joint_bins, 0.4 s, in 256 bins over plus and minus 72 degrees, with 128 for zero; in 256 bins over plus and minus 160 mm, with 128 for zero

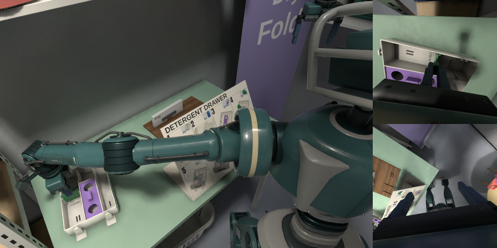R joints 144 4 -126 60 -31 99 -138, 467 -45 413, 0 0 -100, 0 -100 0, 110. L joints 62 111 -104 42 128 -73 46, 15 810 70, 0 0 -100, 84 54 0, 11. Torso joints 390. Base. Camera -355 325 761, 72 9 -69, 8 -100 -5

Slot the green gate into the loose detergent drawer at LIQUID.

128 128 128 128 128 128 128 255 131 126 123 127 129 130 127 0 128 128 128 128
